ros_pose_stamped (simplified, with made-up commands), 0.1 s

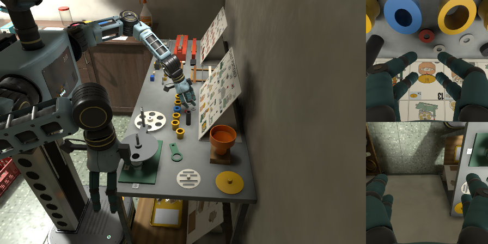R 403 -400 1148, 0 0 -100, 0 100 0, 112, tips 19 -66 131, 19 66 131, -19 66 131, -19 -66 131. L 565 258 923, 41 0 -91, 0 100 0, 29, tips 19 23 131, 19 -22 131, -19 -22 131, -19 22 131. Base. Camera 588 -749 1631, -5 77 -64, 100 6 0
right_pose: {position: {x: 0.4034, y: -0.4002, z: 1.1476}, orientation: {x: 0.001, y: 1.000, z: 0.000, w: 0.000}}
right_gripper: {position: 0.1117}
right_thumb: {thumb_x: 0.0186, thumb_y: -0.0659, thumb_z: 0.1311}
right_index: {index_x: 0.0186, index_y: 0.0658, index_z: 0.1312}
right_middle: {middle_x: -0.0186, middle_y: 0.0658, middle_z: 0.1312}
right_ring: {ring_x: -0.0186, ring_y: -0.0658, ring_z: 0.1312}
left_pose: {position: {x: 0.5646, y: 0.2577, z: 0.9228}, orientation: {x: 0.000, y: 0.978, z: 0.001, w: 0.209}}
left_gripper: {position: 0.0290}
left_thumb: {thumb_x: 0.0185, thumb_y: 0.0231, thumb_z: 0.1313}
left_index: {index_x: 0.0186, index_y: -0.0220, index_z: 0.1311}
left_middle: {middle_x: -0.0186, middle_y: -0.0219, middle_z: 0.1308}
left_ring: {ring_x: -0.0186, ring_y: 0.0222, ring_z: 0.1311}
base: {forward: 0.0000, left: 0.0000, turn_left: 0.000}

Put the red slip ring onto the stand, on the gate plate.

right_pose: {position: {x: 0.4037, y: -0.4002, z: 1.1475}, orientation: {x: 0.001, y: 1.000, z: 0.000, w: 0.000}}
right_thumb: {thumb_x: 0.0186, thumb_y: -0.0658, thumb_z: 0.1312}
right_index: {index_x: 0.0186, index_y: 0.0657, index_z: 0.1312}
right_middle: {middle_x: -0.0186, middle_y: 0.0657, middle_z: 0.1312}
right_ring: {ring_x: -0.0186, ring_y: -0.0657, ring_z: 0.1312}
left_pose: {position: {x: 0.5649, y: 0.2581, z: 0.9251}, orientation: {x: 0.000, y: 0.978, z: 0.001, w: 0.209}}
left_gripper: {position: 0.0293}
left_thumb: {thumb_x: 0.0185, thumb_y: 0.0231, thumb_z: 0.1314}
left_index: {index_x: 0.0186, index_y: -0.0225, index_z: 0.1312}
left_middle: {middle_x: -0.0186, middle_y: -0.0224, middle_z: 0.1309}
left_ring: {ring_x: -0.0186, ring_y: 0.0227, ring_z: 0.1307}
